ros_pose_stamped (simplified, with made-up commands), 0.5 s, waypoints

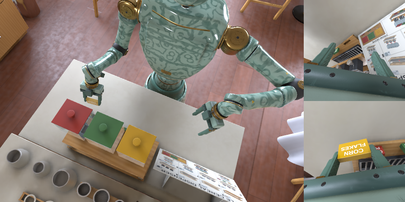R 432 -314 84, 34 3 -94, -13 99 -1, 69. L 395 240 259, 22 -35 -91, 84 54 0, 87. Base. Camera 792 105 1153, -42 -10 -90, -38 92 7
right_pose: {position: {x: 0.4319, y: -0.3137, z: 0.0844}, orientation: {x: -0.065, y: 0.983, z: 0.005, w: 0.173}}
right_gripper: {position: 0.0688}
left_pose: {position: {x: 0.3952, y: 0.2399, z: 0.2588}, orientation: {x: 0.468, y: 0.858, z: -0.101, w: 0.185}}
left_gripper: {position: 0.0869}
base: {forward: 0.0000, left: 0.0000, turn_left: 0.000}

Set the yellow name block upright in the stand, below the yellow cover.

right_pose: {position: {x: 0.4204, y: -0.1893, z: 0.0977}, orientation: {x: -0.040, y: 0.984, z: 0.004, w: 0.173}}
right_gripper: {position: 0.0588}
left_pose: {position: {x: 0.3952, y: 0.2398, z: 0.2589}, orientation: {x: 0.468, y: 0.858, z: -0.101, w: 0.185}}
base: {forward: 0.0000, left: 0.0001, turn_left: 0.000}
